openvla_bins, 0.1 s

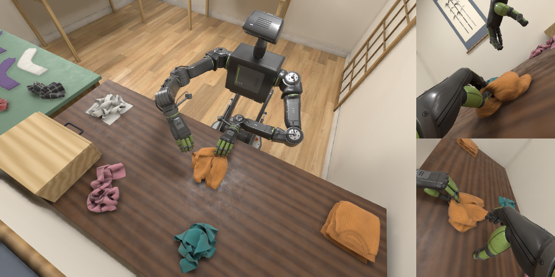R -111 8 876, -5 55 83, 59 69 -42, 86, tips 15 -3 125, 21 97 125, 4 97 125, -12 98 121, -28 97 106. L 52 74 967, -41 91 10, 25 1 97, 0, tips 20 -47 122, 23 -61 128, 5 -51 125, -12 -47 122, -28 -49 110. Base. Camera 886, 5 -56 -83

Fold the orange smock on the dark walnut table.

135 132 131 127 134 137 189 128 130 128 128 128 128 128 128 128 128 128 128 128 128 128 128 128 128 128 128 128 0 128 128 128 128 128 128 128 128 128 128 128 128 128 128 128 128 128 128
